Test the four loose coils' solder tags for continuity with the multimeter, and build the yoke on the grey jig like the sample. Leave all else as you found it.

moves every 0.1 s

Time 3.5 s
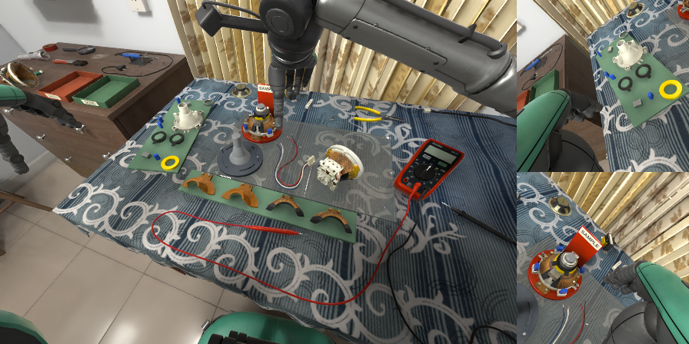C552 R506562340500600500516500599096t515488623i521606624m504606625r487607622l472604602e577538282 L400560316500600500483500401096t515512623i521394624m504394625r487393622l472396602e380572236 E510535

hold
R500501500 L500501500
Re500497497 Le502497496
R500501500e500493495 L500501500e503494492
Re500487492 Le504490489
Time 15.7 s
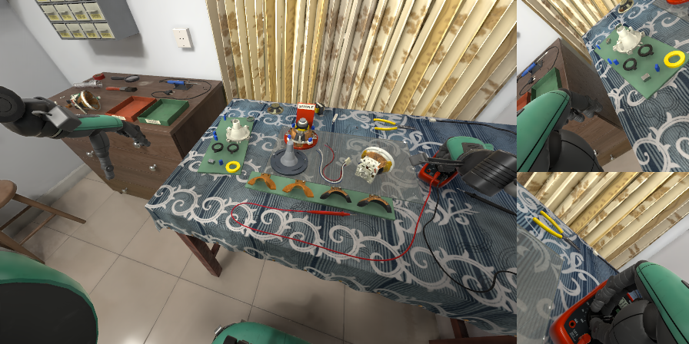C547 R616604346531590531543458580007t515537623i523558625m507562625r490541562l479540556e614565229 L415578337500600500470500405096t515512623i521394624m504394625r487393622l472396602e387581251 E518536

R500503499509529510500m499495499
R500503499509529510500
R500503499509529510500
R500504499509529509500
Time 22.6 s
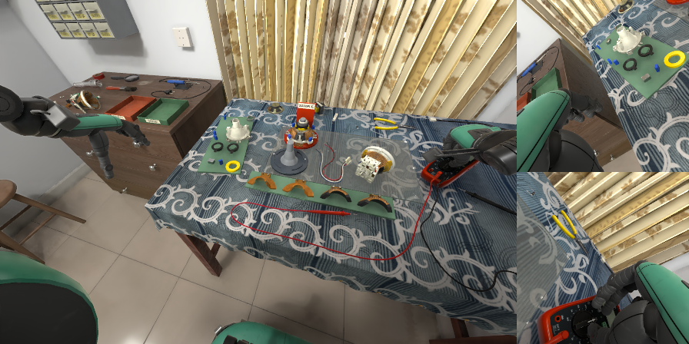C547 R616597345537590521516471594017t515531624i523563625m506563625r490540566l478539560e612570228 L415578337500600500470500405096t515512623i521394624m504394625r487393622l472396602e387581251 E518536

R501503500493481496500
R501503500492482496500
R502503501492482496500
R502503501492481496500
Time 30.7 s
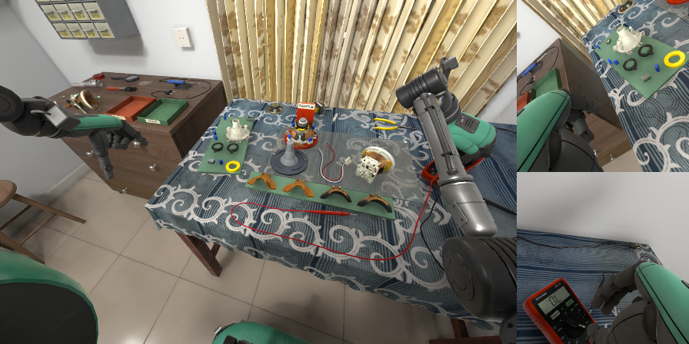C547 R614589343537591522573487432017t515531624i523563626m507563625r490540566l479539560e570574269 L415578337500600500470500405072t515512623i515395624m506456582r490460575l479461578e387581251 E518536

Lm500502493r501501487
Lm500501495
Lm500500496r500500498
Rt499497501i500505501m500498499 Lr500500498l501500498
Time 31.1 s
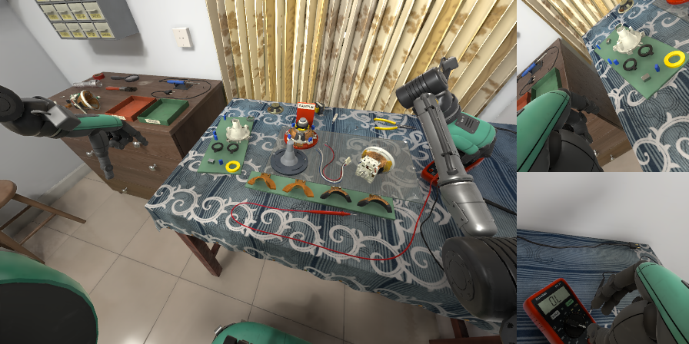C547 R614589343537591521573487432017t515531624i523563626m507563625r490540566l479539560e570574269 L415578337500600500470500405072t515512623i515395624m506456575r490460569l479462563e387581251 E518536

Rt499486503i499517503m499488489 Lr500500498
Rt500471502i496531501m499480470 Lr500500498l500500498
Rt501464498i496535497m499486460
Rt501472496i494525495m501496466
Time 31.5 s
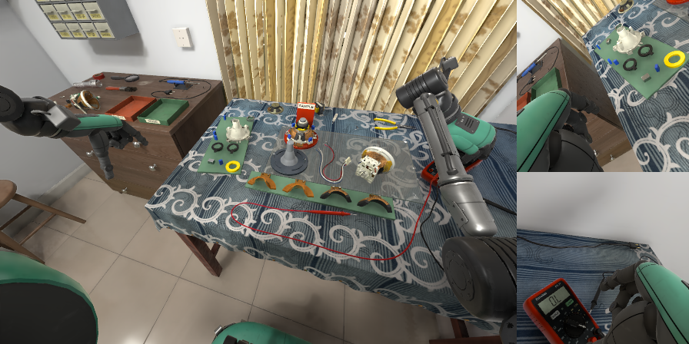C547 R614589343537591521573487432058t515498626i520599626m505543588r490540566l479539560e570574269 L415578337500600500470500405072t515512623i515395624m506456574r490460566l479462560e387581251 E518536

Ri495512496m501501481 Ll500499499
Rm501499492
Rm500499496
hold
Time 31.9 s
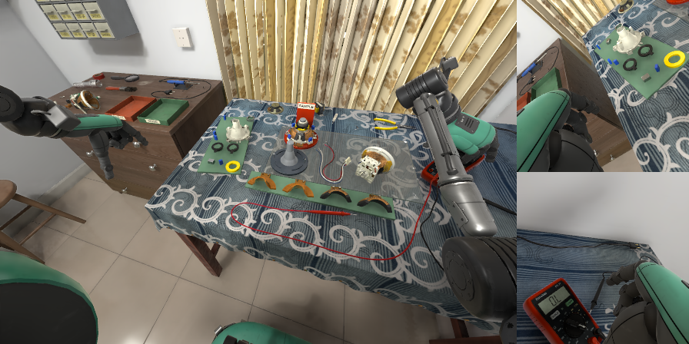C547 R614589343537591521573487432071t515488623i515605623m506544574r490540566l479539560e570574269 L415578337500600500470500405072t515512623i515395624m506456574r490460566l479461560e387581251 E518536

Rt500499500
hold
hold
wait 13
R505498496500494501500t500506501i500489502 L509502498500500499500t500496501i500509502
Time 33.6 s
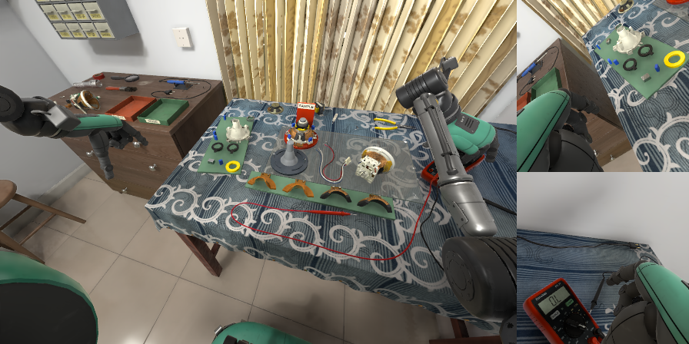C547 R614589343536591522573487433071t515488623i515605623m506544574r490540566l479539560e570574269 L415578337500600500470500405072t515512623i515395624m506456574r490460566l479461560e387581251 E518536

R510497492500488501500t500511501i500484500 L519505497500499498500t500491502i500515502
R514497488500483502500t500514501i500483494 L533508495500499497500t500489501i500516497
R515498487500481502500t500511501i500486487 L543511493500498497500t500488500i500511492
R515501488500480502500i501488485 L551514492500498496500t500490496i501510485
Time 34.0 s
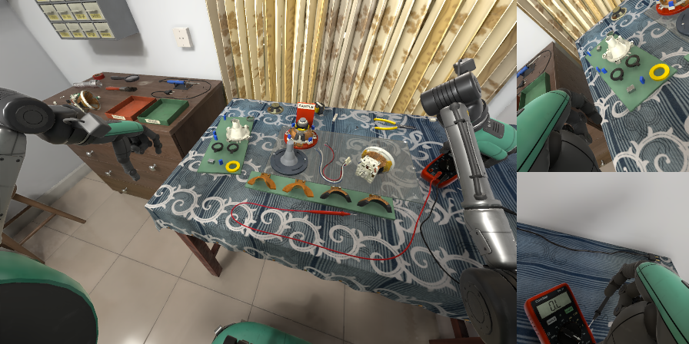C547 R619588339528591530587489452044t515503625i515581615m506544574r490540566l479539560e575581261 L429582335504600500472501404047t515498624i515415619m506456574r490460566l479461560e388582251 E518536

R515504489500480502500t500502497i501490490 L553515492501498495500t500490490i501510486
R514506489500480502500t500506492i501490495 L554515492501498495500t500488483i501510491
R514508489499480502500t500511484i501491499 L555515492501498495500t500490486i501510497
R514509489499480502500t500510484i501493500 L555515491500498495500t501489492i501510500
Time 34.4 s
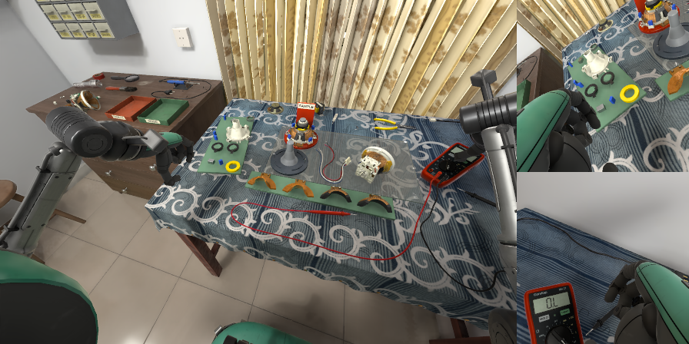C547 R624591335517592535597491478028t516513613i517569608m506544574r490540566l479539560e582588249 L451588332510599501474503403026t516484608i517429608m506456574r490460566l479461560e390584253 E518536

R515510489499480502500t501509489i501495500 L555514492501498495500t501490497i500505500
R514511490500480502500t501509496i500496500 L554514492501498495500t502489499i501505500
R514511490500480502500t501512499i500497500e516506470 L555515492501498495500t501492500i501504500
R513512490499480502500t501510500 L555515491500499495500t500498500i500501499
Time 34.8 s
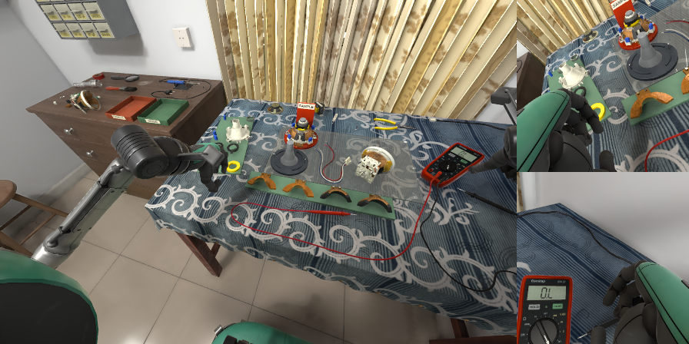C547 R629595331504593538600493506013t517525607i518565608m506543574r490540566l479539560e587592238 L473594329516599502478506403011t517472607i518435608m506456574r490460566l479461560e394586261 E518536

R513512490499480502500t500499499i501497499 L555515491500499495500t500502499i501506498m500500499r500499499l500500499
R512513492499480502500t500501498i501493497m500500498r500500498l500500498 L555515490501498495500t500503500i500501500m501500500r500499500l500501500
R512513492499480502500t500501500i500499500m500500501r499500500l500499500 L555516490501498495500t500497500m500500501
R512514492499480502500i499502501m500500501r500500501 L555516490501498495500t500494498i500504498m500500499r500500499l500500499
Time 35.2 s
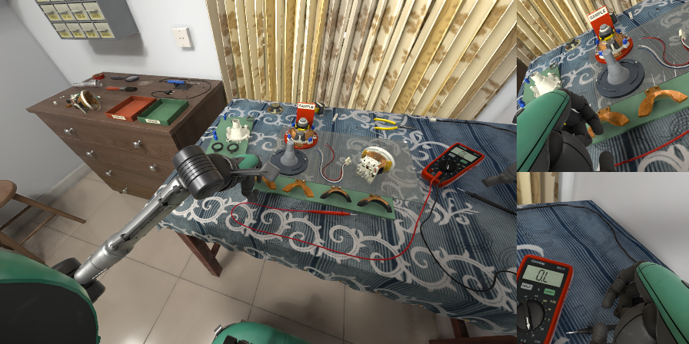C547 R633600328492593535594496533009t517528606i518561607m506543574r490540565l479539559e592593228 L495600325523597503481508402010t517472607i518437608m506456574r490459566l478461560e408594268 E518536

R511515493499480501500i499502501r500500501l500500501 L555516491500498495500t500499500i499500500m499500500r500501500l500499500
R510515494499480501500t501502500i500501500 L555515491500498495500t500499499i500502499
R509516494498480501500t500502500i500501500 L554515491501498495500t500500501i499498501m500500501r500500501
R509516494498480502500 L554515490501498495500i500498501
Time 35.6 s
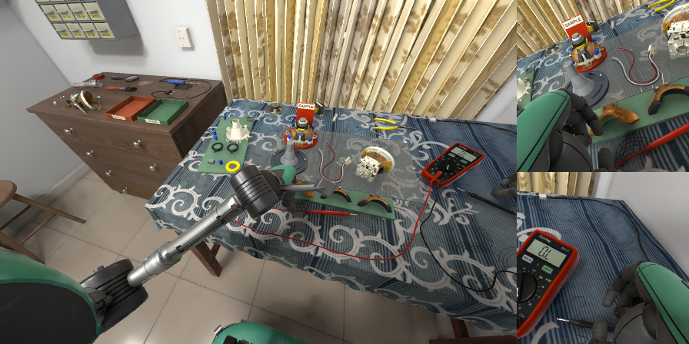C547 R637607326482594529581498558008t517530606i518563607m506543574r490540566l479539560e596591222 L516606322529596505484509402007t517470606i518438607m506457574r490460566l478461559e425601269 E518536

R509517494498481502500 L553515490501499495500
R507518495499485501500 L550515491501499495500
R504517497500490500500 L544514493501499495500
R501512499500495500500 L530515495
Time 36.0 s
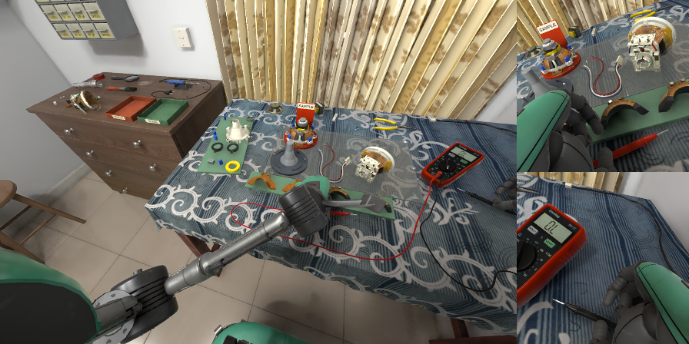C547 R639614324475594524569499572008t517530606i518564608m506543574r490540566l479539560e599589220 L536612319535594506486511402008t517469606i518436608m506457574r490460566l478460560e440604268 E518536

L516514497501499498500
L505510498
hold
hold
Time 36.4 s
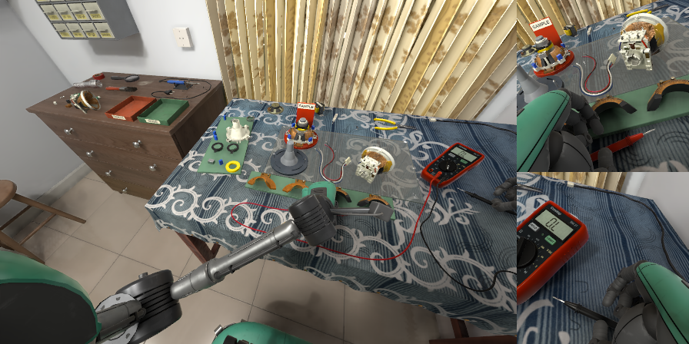C547 R639614324475594524569499573008t517530606i518564608m506543574r490540566l479539560e599589220 L538615318535593507487512402008t517469606i518436608m506457574r490460566l478460560e442605266 E518536

hold
hold
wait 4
R501505501 L500503500505499499500
R502511502500501501500 L501507500510498498500
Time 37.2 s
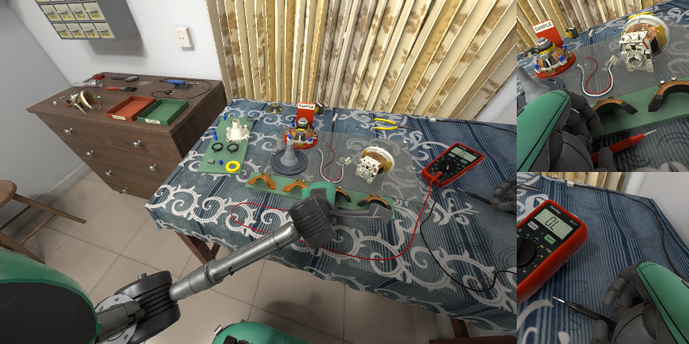C547 R639616324475594524569500572008t517530606i518564608m506543574r490540566l479539560e599589220 L538616319536593511488516402008t517469606i518436608m506457574r490460566l478460560e441605266 E518536

R501513502 L501511499511497498500
R500511502 L501511499508498498500
R500510501 L500510498e494500498
R500509500t500502500i500498500 L499508498499501500500
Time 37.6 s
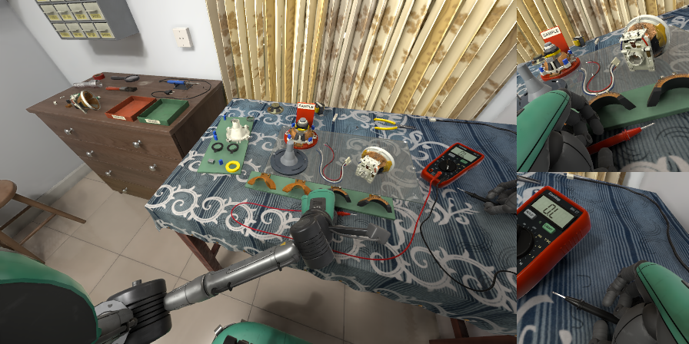C547 R639620325474594524569500572008t517530606i518564608m506543574r490540566l479539560e598590220 L539620318538590520491525404008t517469606i518436608m506457574r490460566l478460560e439606263 E518536

R500505500t500505500i500495500 L499505498495502501500
L499505497492503502500
Ri501495500 L499504496491503502500t499502501
Ri501495500 L498504496491503502500t499503501
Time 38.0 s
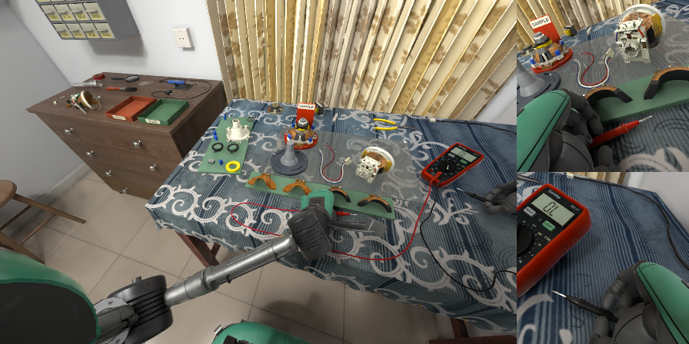C547 R640621325475594525569500572001t518535606i519558608m506543574r490540566l479539560e598591221 L538621317536593510487515402006t518468606i518436608m506457574r490460566l478460560e439606264 E518536

Rt500501500i501495500
Rt500502500i499500500 Lt499504502
Rt500501499i500498499m500500499 L500502499t498504502
Rt501504497i501495497m500500497r500500497l500500497 Lt499500502i500503500
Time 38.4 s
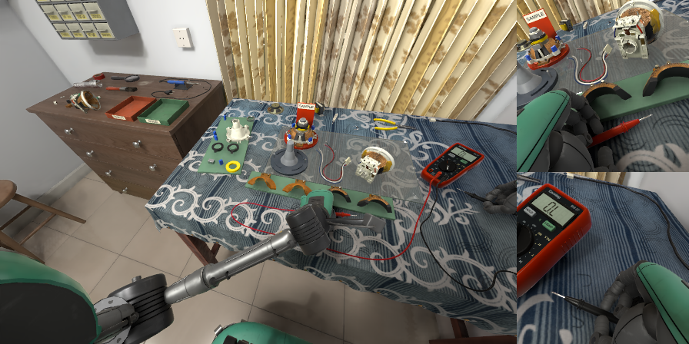C547 R640621325475594525569500572000t518536606i519557608m506543574r490540566l479539560e598591221 L538621317536593506486512402007t518468605i518436608m506457574r490460566l478460560e439605265 E518536

Rt501507496i502492495l501500497 Lt499498501i500505500
Ri501493496m500500497r500500497 Lt499497501i500505500
R500501500t500508497i501492497m500500497r500500497l501501498 Lt500497501i501505500
Rt500504499i500495499m500500497l500500498 Li501505500
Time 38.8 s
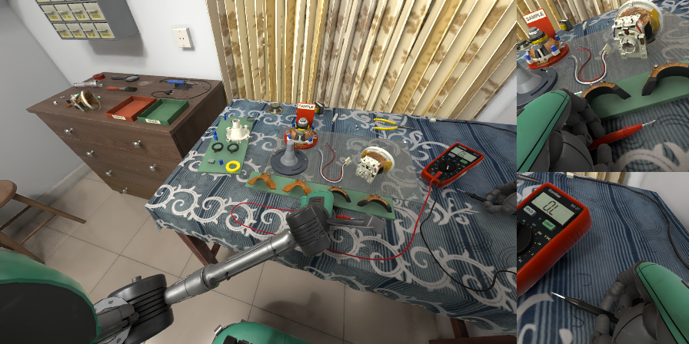C547 R640621325475594525570500572000t518536605i519555607m506543570r490540562l479540556e598591221 L538621316536593506486512402000t518465606i519442608m506457574r490460566l478460560e439606265 E518536

Rt500505498i501494498m500500497r500500497l500500498 Lt500498501i500500499
Rt500507497i501493497m500500497r500500497l500500498
Rt501508496i502492496m500500497l500501498 Lt499501499i500503498r500500499
Rm500500497r500501497l500501498 Lt500498498i501508498m500500497r500500497l501500498
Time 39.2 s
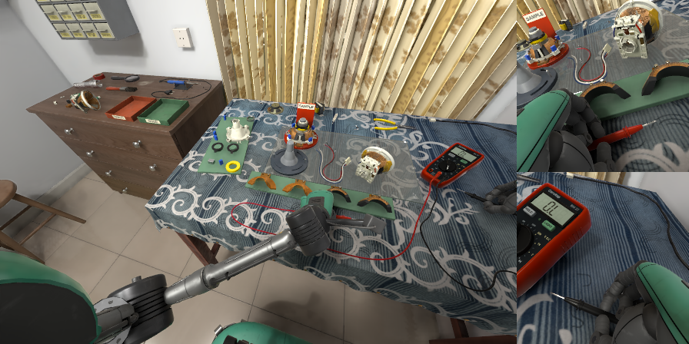C547 R640621325475594525570500572000t518536605i520554607m506544566r490540559l479540553e598591221 L538621316536593506486512402000t518464605i519443607m506457574r490460566l478460559e439605265 E518536

Rm500500497l500501498 Lt500495496i502510496
Ri500493496m500501498 Lt500493497m500500497r500500497l501500497
Rr499501499l500501499 Lt500492496i501508496m500500497r500500497
R500501500 Li501508496m500500497l500500498
